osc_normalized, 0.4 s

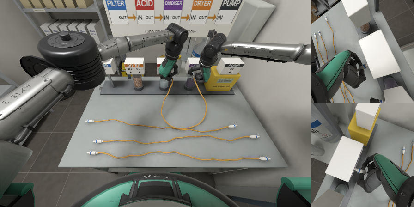R 581 -197 149, 36 52 -78, -2 -83 -56, 2, tips 19 34 106, 20 58 108, 7 45 63, -10 44 56, -22 42 51. L 572 -90 155, 16 -53 -84, 15 -82 55, 1, tips 15 -37 106, 18 -61 107, 6 -45 62, -10 -43 56, -22 -42 51. Base. Head 0 49. Camera 111 0 535, 60 0 -80, 0 -100 0

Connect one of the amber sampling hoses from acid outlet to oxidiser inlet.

[0.000, 0.000, 0.000, 0.000, 0.000, 0.000, 1.00, -0.001, 0.019, -0.013, 0.002, -0.024, -0.018, 0.000, 0.000, 0.000, 0.000, 0.000, 0.000, 0.000, 0.000, 0.000, -0.001, -0.008, -0.010, 0.001, -0.037, -0.066, 1.00, -0.010, 0.002, 0.001, 0.000, 0.000, 0.000, 0.000, 0.000, 0.000, 0.000, 0.000, 0.000, 0.000, 0.000, 0.000, 0.000, 0.000, 0.000, 0.000, 0.000]
